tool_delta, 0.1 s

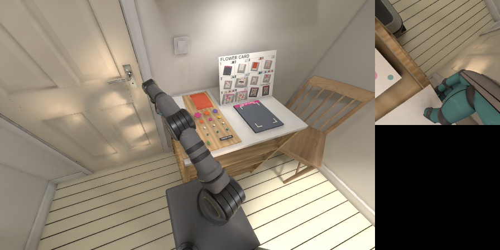R -123 555 576, 66 66 36, -65 74 -17, 18, tips 13 24 104, 18 54 105, 4 55 105. Base. Head -18 50. Camera 579, 0 77 64, 100 0 0

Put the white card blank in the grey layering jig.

R500498496515500500500t500500500i500500500m500501500 B500500500 E501500
